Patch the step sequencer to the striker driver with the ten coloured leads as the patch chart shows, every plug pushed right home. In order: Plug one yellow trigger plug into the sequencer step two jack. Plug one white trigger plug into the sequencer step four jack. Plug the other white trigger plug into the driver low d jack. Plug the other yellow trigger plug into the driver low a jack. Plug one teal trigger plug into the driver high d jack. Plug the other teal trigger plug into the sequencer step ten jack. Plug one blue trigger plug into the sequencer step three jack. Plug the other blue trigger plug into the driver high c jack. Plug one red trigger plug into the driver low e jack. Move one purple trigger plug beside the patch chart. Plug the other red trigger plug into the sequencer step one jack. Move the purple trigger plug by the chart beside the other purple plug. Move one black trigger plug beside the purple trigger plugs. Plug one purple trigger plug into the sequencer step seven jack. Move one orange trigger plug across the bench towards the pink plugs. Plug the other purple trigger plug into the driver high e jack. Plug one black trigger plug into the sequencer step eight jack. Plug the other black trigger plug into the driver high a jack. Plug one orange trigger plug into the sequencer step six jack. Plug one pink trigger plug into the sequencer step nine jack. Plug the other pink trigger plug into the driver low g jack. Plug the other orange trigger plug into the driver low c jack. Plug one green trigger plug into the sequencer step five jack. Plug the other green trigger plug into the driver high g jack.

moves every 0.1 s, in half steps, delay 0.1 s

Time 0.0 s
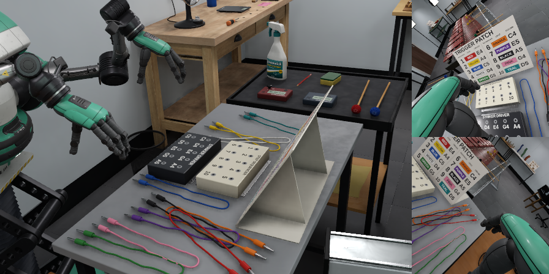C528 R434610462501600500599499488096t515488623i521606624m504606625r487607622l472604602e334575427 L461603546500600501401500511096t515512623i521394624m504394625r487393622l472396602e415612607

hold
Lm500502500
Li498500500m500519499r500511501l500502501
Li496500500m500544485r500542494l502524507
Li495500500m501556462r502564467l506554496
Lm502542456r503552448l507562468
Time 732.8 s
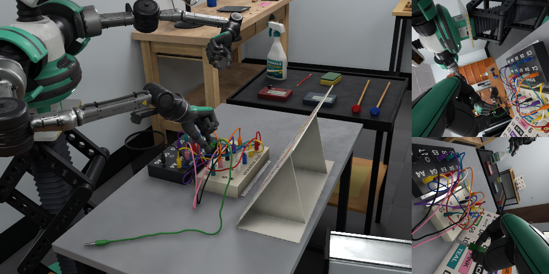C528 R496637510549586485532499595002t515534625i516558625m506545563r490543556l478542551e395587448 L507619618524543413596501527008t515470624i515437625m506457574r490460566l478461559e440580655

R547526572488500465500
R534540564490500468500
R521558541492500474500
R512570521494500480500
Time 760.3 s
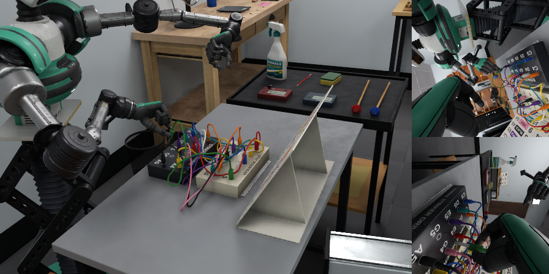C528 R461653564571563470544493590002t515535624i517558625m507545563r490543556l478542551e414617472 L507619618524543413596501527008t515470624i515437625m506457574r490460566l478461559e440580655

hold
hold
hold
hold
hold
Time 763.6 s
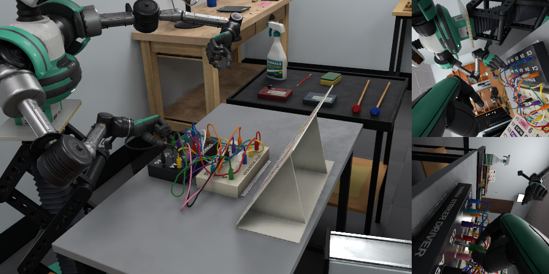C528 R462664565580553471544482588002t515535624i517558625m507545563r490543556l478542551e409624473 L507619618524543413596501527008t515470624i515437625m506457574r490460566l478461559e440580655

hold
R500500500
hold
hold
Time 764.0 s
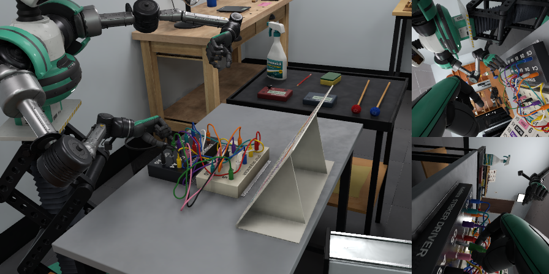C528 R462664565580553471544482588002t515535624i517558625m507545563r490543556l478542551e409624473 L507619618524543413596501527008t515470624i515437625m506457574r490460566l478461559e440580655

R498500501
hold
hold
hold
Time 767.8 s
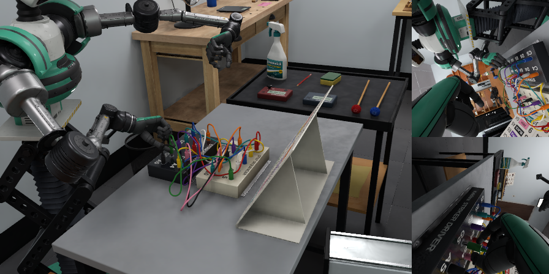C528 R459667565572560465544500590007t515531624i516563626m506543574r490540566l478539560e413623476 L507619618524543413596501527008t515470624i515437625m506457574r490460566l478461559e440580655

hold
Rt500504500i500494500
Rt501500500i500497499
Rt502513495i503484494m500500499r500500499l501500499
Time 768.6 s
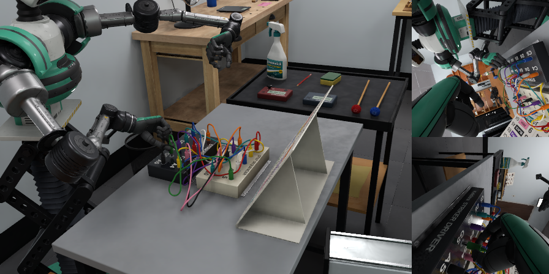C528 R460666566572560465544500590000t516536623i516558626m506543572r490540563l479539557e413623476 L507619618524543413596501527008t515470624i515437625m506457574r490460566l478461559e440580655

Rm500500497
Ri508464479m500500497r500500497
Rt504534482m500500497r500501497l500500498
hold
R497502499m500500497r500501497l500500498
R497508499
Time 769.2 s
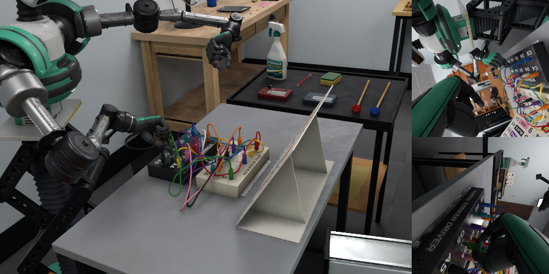C528 R459667566572560465544500590000t516536623i516558625m506544567r490541558l479540553e413623476 L507619618524543413596501527008t515470624i515437625m506457574r490460566l478461559e440580655

R499514498m500500497r500501498l500501499
R499518498
R499522498
R499526498m500501499r499501499l500501499
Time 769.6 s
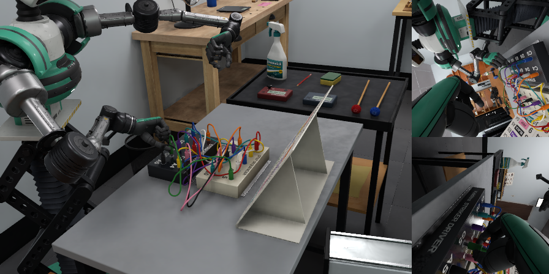C528 R459668566572560465544499590000t514537623i516558626m506544564r490542556l479541552e412623477 L507619618524543413596501527008t515470624i515437625m506457574r490460566l478461559e440580655

R498528497
R498526497
R498520497
hold
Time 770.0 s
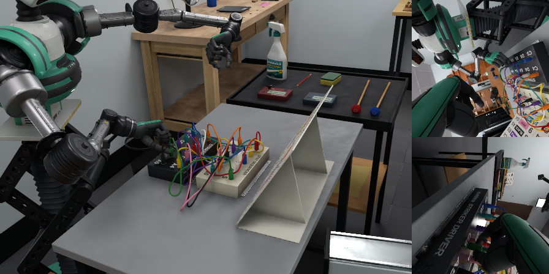C528 R459670566572560465544499590000t513537623i516558626m506545563r490543556l478541551e412625477 L507619618524543413596501527008t515470624i515437625m506457574r490460566l478461559e440580655

hold
R501508497t505526489i506471486
R499500498t502509497i502490497e508494502
Rt500499500i500501500
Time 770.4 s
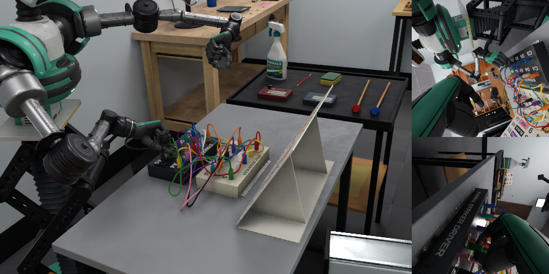C528 R459670566572560465544499590000t512537623i516559626m506545563r490543556l478542551e412625477 L506619618524543413596501527008t515470624i515437625m506457574r490460566l478461559e440580655

R500500500i500501500
R494494502t500498500i500501500
R489484505t500498500i500501500
R482468510502500506500t500497500i500502499
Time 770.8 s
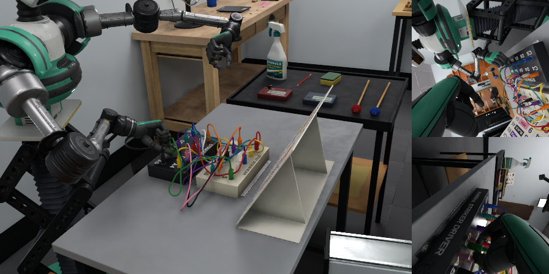C528 R459670566572560465544500590004t513534623i516562626m506545563r490543556l478542551e413624477 L507619618524543413596501527008t515470624i515437625m506457574r490460566l478461559e440580655

R480456509506500513500
R485444503514500527500t501498500m500498503r500500503l500499504
R497440495518500541500t502498501m500498505r500499503l500499503
R503436491522500550500m500499507r500498507l501498506
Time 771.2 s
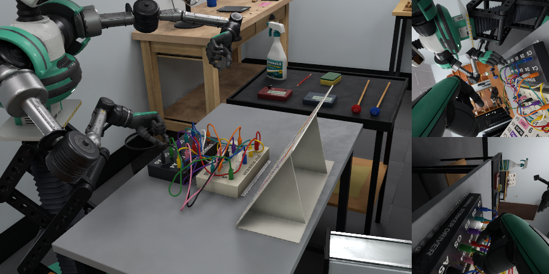C528 R455662567565569468544500590007t513532623i516563625m506544564r490542556l478541551e413622476 L507619618524543413596501527008t515470624i515437625m506457574r490460566l478461559e440580655

R504434485525500551500r500499504l501500503
R499434467523500547500t501500500m500500503r500499503l500500503e494436446
R495436447519502542500m500500502r500500502l500500502e478430435
R492438428516502538500m500500502
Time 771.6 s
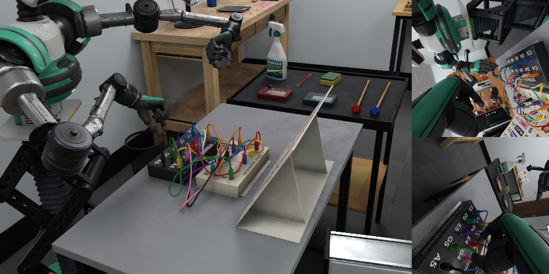C528 R454650564538591481544500590008t514530624i516564625m507543570r490541562l478540557e414611467 L507619618524543413596501527008t515470624i515437625m506457574r490460566l478461559e440580655

R490440417514502534500m500500502r500500502
R488444411513500530500m500500502r500500502l501500501
R488446409512500528500m500500502r500500502
R486456405509502520500
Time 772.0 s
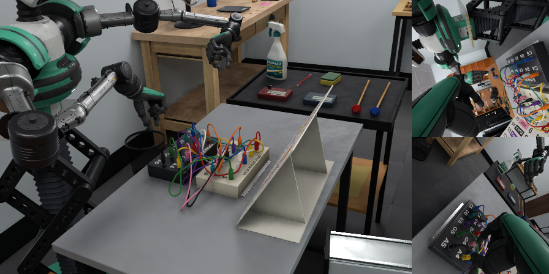C528 R451638549515598492544501590008t515531624i516564625m507543572r490541564l478540558e402597453 L507619618524543413596501527008t515470624i515437625m506457574r490460566l478461559e440580655

R484466402505502514500m500501501l500499501
R480474400504500509500
R482476399503500508500
R482478399502502506500
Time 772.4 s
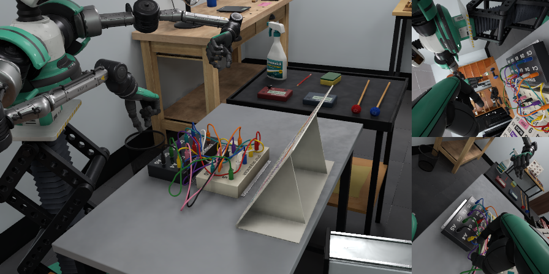C528 R447630529505600497544501590008t515531624i516564625m507543574r490541566l478539560e382584444 L507619618524543413596501527008t515470624i515437625m506457574r490460566l478461559e440580655

R480478397502502506500
R480478397502500506500
R483478400502500506500e429468510
R487484421502500506500
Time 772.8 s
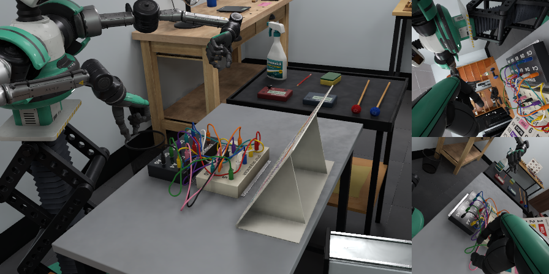C528 R442625509501600499544501590008t515531624i516564625m507544574r490541566l478539560e362571443 L507619618524543413596501527008t515470624i515437625m506457574r490460566l478461559e440580655

R490490444
R494496470
hold
hold
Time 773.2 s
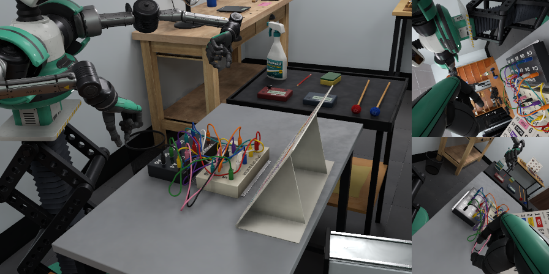C528 R440623497499600500544501590008t515531624i516564625m507544574r490541566l478539560e354568445 L507619618524543413596501527008t515470624i515437625m506457574r490460566l478461559e440580655

hold
hold
hold
R499502498
hold
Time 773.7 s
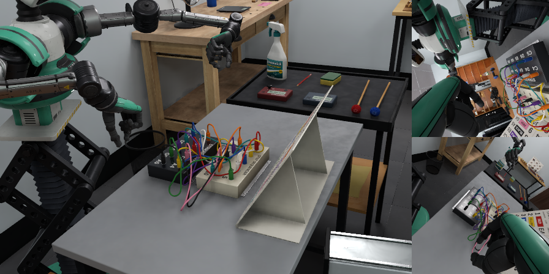C528 R440623497498600499544501590008t515531624i516564625m507544574r490541566l478539560e354569445 L507619618524543413596501527008t515470624i515437625m506457574r490460566l478461559e440580655

R500500500
hold
hold
hold
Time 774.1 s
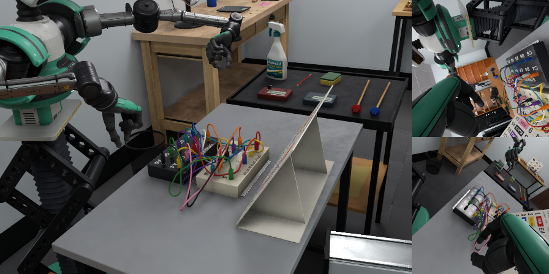C528 R440623497498600499544501590008t515531624i516564625m507544574r490541566l478539560e354569445 L507619618524543413596501527008t515470624i515437625m506457574r490460566l478461559e440580655

hold
R500500500
hold
hold
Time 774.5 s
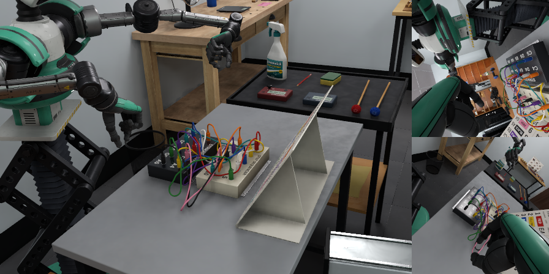C528 R440623497498600499544501590008t515531624i516564625m507544574r490541566l478539560e354569445 L507619618524543413596501527008t515470624i515437625m506457574r490460566l478461559e440580655

done
